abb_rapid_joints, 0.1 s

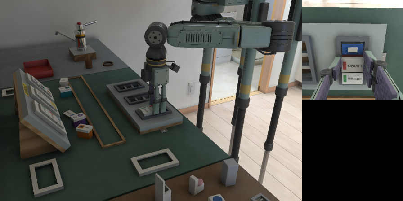R joints -95 98 85 128 -99 -89 -33, 551 189 60, 1 0 -100, 0 100 0, 43. Torso joints 615. Base. Camera 946 974 540, -38 -80 -47, -90 43 0
MoveAbsJ [-94.8,97.5,85.2,127.9,-98.7,-89.0,-33.2], vmax, fine, tool0;
g_MoveTo 43.1;
Set_torso [615.3];
Set_base [0.0,0.0,0.0];

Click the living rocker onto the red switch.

MoveAbsJ [-94.7,97.2,86.0,127.9,-98.2,-88.8,-33.4], vmax, fine, tool0;
g_MoveTo 31.1;
Set_torso [613.8];
Set_base [0.2,0.1,0.0];
